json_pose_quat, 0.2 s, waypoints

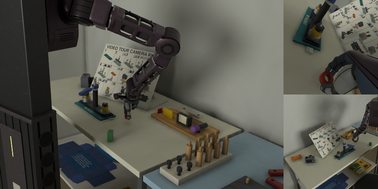R 333 -154 43, 1 0 -100, 71 71 0, 24, tips 13 20 104, 20 57 106, 5 57 105, -8 34 48, -18 35 43. Base. Camera -731 -972 636, 77 54 -34, 58 -81 3
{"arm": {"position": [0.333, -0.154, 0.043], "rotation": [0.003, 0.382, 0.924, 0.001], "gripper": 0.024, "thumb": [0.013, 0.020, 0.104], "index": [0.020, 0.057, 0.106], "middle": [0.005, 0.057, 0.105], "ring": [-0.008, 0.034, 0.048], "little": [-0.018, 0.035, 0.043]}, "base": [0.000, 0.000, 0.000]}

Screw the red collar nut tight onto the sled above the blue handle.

{"arm": {"position": [0.333, -0.152, 0.055], "rotation": [0.003, 0.300, 0.954, 0.001], "gripper": 0.009, "thumb": [0.014, 0.035, 0.100], "index": [0.019, 0.049, 0.104], "middle": [0.005, 0.049, 0.102], "ring": [-0.008, 0.035, 0.048], "little": [-0.018, 0.034, 0.043]}}
